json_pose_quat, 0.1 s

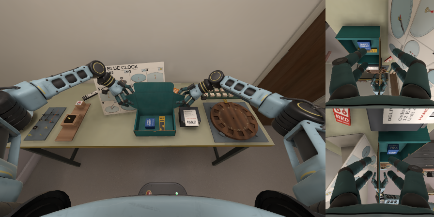R 564 -97 980, 0 74 -67, -100 -1 -1, 35, tips 19 -25 131, 19 26 131, -19 26 131, -19 -26 131. L 564 187 990, 1 -50 -87, 100 1 0, 55, tips 19 35 131, 19 -36 131, -19 -36 131, -19 36 131. Base. Head 0 52. Camera 130 0 1461, 61 0 -79, 0 -100 0
{"right": {"position": [0.564, -0.097, 0.980], "rotation": [0.290, -0.649, 0.643, 0.287], "gripper": 0.035, "thumb": [0.019, -0.025, 0.131], "index": [0.019, 0.026, 0.131], "middle": [-0.019, 0.026, 0.131], "ring": [-0.019, -0.026, 0.131]}, "left": {"position": [0.564, 0.187, 0.990], "rotation": [0.185, 0.681, 0.685, -0.181], "gripper": 0.055, "thumb": [0.019, 0.035, 0.131], "index": [0.019, -0.036, 0.131], "middle": [-0.019, -0.036, 0.131], "ring": [-0.019, 0.036, 0.131]}, "base": [0.000, 0.000, 0.000], "head": [0.000, 0.908]}

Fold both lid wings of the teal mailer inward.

{"right": {"gripper": 0.026, "thumb": [0.019, -0.020, 0.131], "index": [0.019, 0.021, 0.131], "middle": [-0.019, 0.021, 0.131], "ring": [-0.019, -0.021, 0.131]}, "left": {"gripper": 0.046, "thumb": [0.019, 0.030, 0.131], "index": [0.019, -0.031, 0.131], "middle": [-0.019, -0.031, 0.131], "ring": [-0.019, 0.031, 0.131]}, "head": [0.000, 0.905]}
